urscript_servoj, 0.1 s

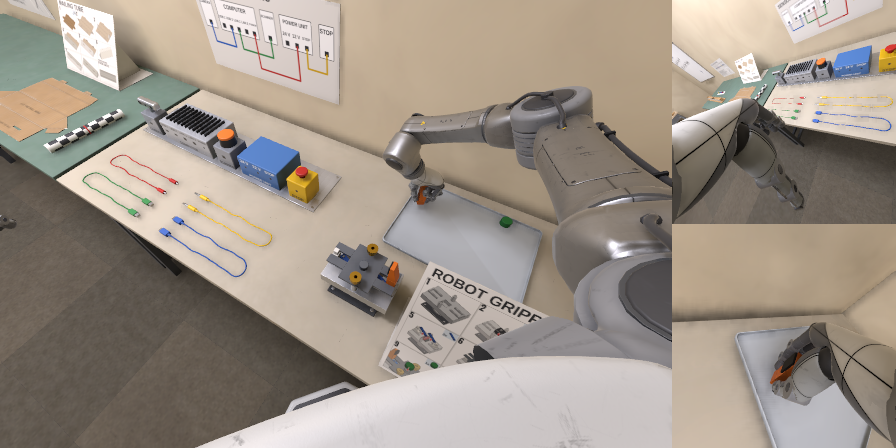R joints 63 52 -93 59 -114 79 -46, 620 -466 42, 1 0 -100, -22 -98 0, 16, tips 16 34 134, 26 67 135, 6 67 135, -11 47 60. L joints 1 80 7 144 61 -81 53, 473 398 372, 0 0 -100, -100 0 0, 104, tips 9 10 133, 25 -112 135, 6 -113 135, -11 -113 131. Torso joints 846. Base. Camera 125 -22 735, 56 -18 -81, -30 -95 0
servoj([1.1038, 0.9019, -1.6284, 1.0377, -1.9927, 1.3809, -0.7997]) # right
rq_move(215) # right
set_thumb([0.016, 0.034, 0.134]) # right
set_index([0.026, 0.067, 0.135]) # right
set_middle([0.006, 0.067, 0.135]) # right
set_ring([-0.011, 0.047, 0.060]) # right
servoj([0.0168, 1.3961, 0.1306, 2.5178, 1.0683, -1.4060, 0.9273]) # left
rq_move(0) # left
set_thumb([0.009, 0.010, 0.133]) # left
set_index([0.025, -0.112, 0.135]) # left
set_middle([0.006, -0.113, 0.135]) # left
set_ring([-0.011, -0.113, 0.131]) # left
set_torso([0.846])
set_base([0.000, 0.000, 0.0000])

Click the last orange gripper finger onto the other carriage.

servoj([1.1326, 0.9013, -1.6014, 1.1104, -1.9183, 1.5244, -0.6220]) # right
rq_move(253) # right
set_thumb([0.018, 0.060, 0.124]) # right
set_index([0.023, 0.053, 0.130]) # right
set_middle([0.006, 0.055, 0.129]) # right
set_base([0.000, 0.000, -0.0001])
